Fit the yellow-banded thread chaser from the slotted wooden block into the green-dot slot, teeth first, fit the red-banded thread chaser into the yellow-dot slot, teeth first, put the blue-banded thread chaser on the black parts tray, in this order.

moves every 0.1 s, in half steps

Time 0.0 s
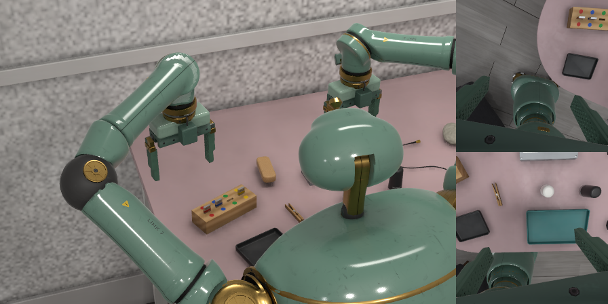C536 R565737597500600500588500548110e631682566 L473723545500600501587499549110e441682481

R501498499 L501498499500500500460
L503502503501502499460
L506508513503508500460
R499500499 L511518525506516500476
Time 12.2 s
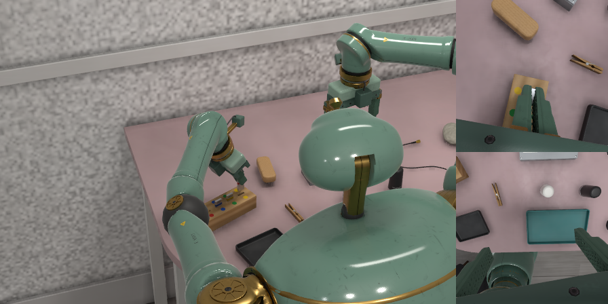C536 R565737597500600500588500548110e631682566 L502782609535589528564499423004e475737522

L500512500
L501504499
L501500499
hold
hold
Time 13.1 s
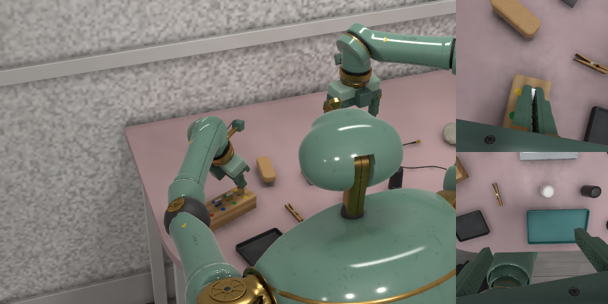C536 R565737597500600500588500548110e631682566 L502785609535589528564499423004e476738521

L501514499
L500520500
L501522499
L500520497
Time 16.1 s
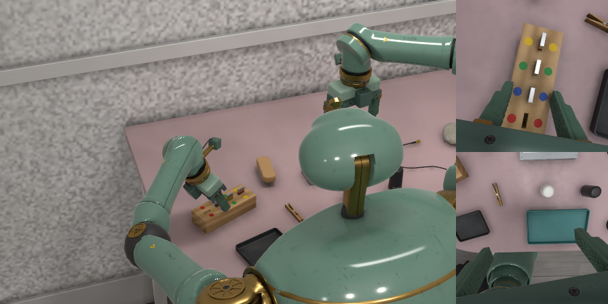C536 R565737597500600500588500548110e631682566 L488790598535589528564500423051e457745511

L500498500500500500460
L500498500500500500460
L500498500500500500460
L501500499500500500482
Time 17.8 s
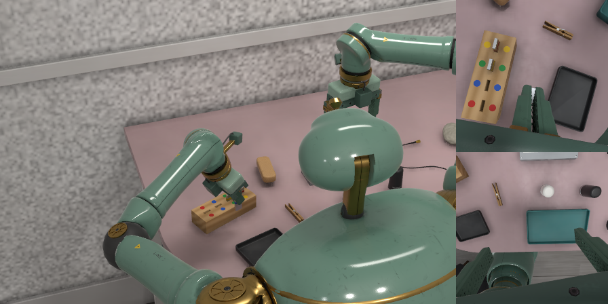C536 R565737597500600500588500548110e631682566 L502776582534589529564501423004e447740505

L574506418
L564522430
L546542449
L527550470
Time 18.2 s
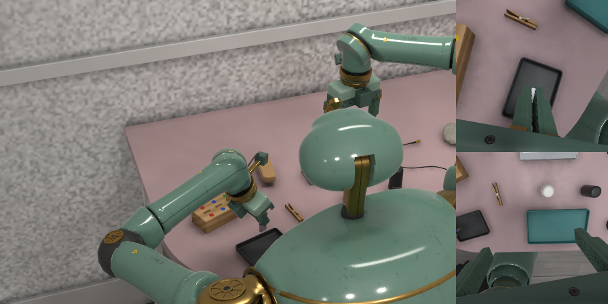C536 R565737597500600500588500548110e631682566 L515781568534589529564500423004e446743503

L512546487
L504528496
L501512499
hold
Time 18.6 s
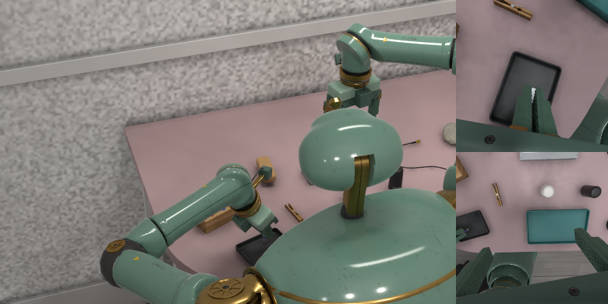C536 R565737597500600500588500548110e631682566 L517788567535589528564500423004e446748502

hold
hold
L499506499
L499516499
L501522499
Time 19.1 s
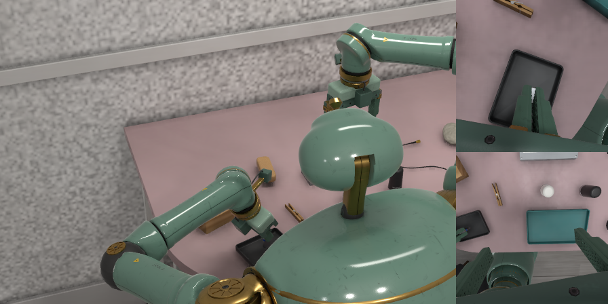C536 R565737597500600500588500548110e631682566 L517790567534590528564500423004e446749501

L501522499
L501516499
L500512500
L500506500
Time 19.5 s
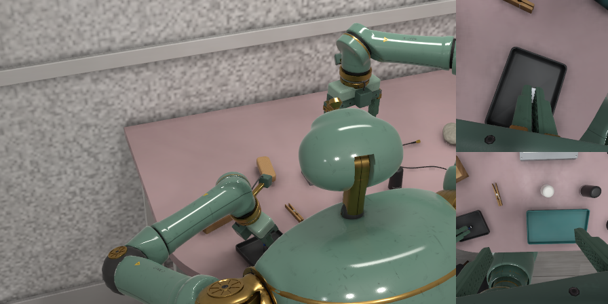C536 R565737597500600500588500548110e631682566 L517794567535589528564500423004e447751501

hold
hold
L500502497500500500540
L500502497500500500540
L500502500500500500538
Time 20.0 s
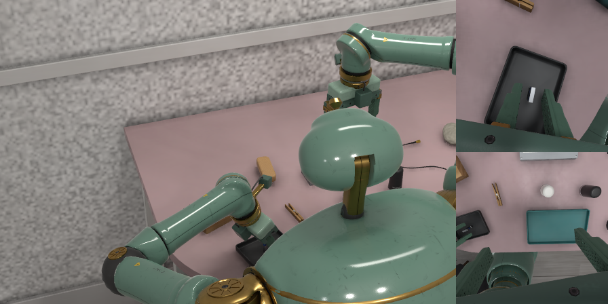C536 R565737597500600500588500548110e631682566 L517794567535589528564500423043e447752500

L500498500
hold
hold
L500494500
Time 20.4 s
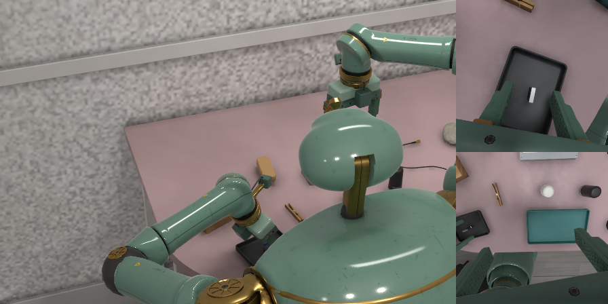C536 R565737597500600500588500548110e631682566 L517794567535589528564500423050e447752500

L500482500
L501464499
L500448497
L499436499
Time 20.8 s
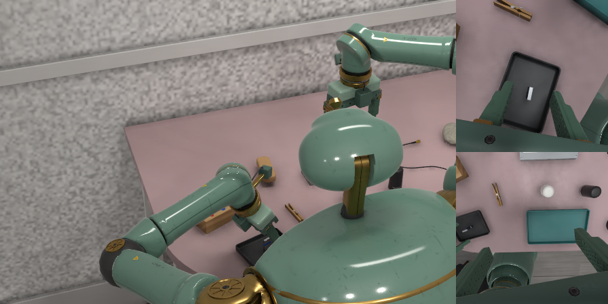C536 R565737597500600500588500548110e631682566 L517786567535589529564500423050e446747502

L500434500
L500440500
L501456499
L501474499
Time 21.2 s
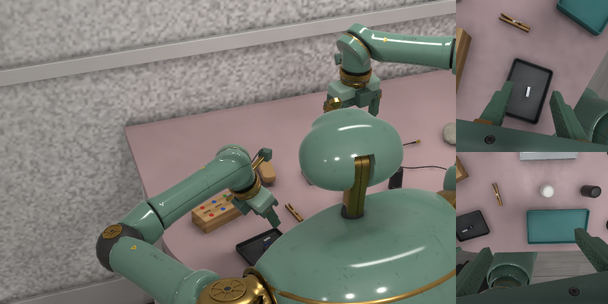C536 R565737597500600500588500548110e631682566 L517775567535589529564500423050e445739503

hold
hold
hold
hold
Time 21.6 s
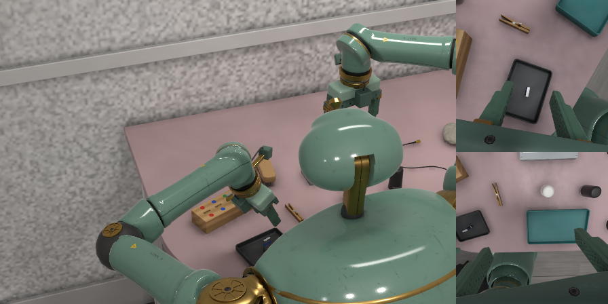C536 R565737597500600500588500548110e631682566 L517774567535589528564500423050e445738504

hold
hold
L500500500
hold
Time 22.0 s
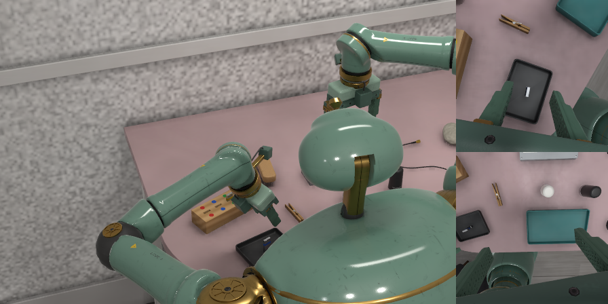C536 R565737597500600500588500548110e631682566 L517774567535589528564500423050e445739504

hold
hold
hold
hold
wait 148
done
